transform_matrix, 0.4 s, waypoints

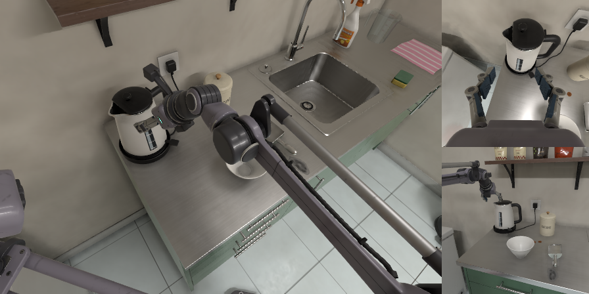R 382 427 1185, 36 61 -70, 86 -51 0, 80. Camera -11 217 1643, 59 5 -81, 16 -98 6
matrix: 0.364 0.858 0.363 0.382 0.600 -0.514 0.613 0.427 0.712 -0.005 -0.702 1.185; gripper: 0.080

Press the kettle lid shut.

matrix: 0.365 0.858 0.361 0.379 0.603 -0.513 0.611 0.424 0.710 -0.005 -0.704 1.186
